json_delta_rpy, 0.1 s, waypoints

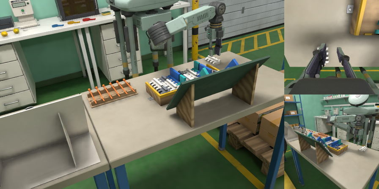R 501 219 932, 1 -1 -100, 0 -100 1, 32. Base. Camera 1553 -635 1462, -81 29 -51, 39 91 -10

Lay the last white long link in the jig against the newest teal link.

{"arm": {"position": {"x": -60.3, "y": 36.9, "z": -20.0}, "rotation": {"roll": 0.3, "pitch": 0.5, "yaw": 0.0}}, "base": {"forward": -0.1, "left": -0.5, "turn_left": 0.0}}
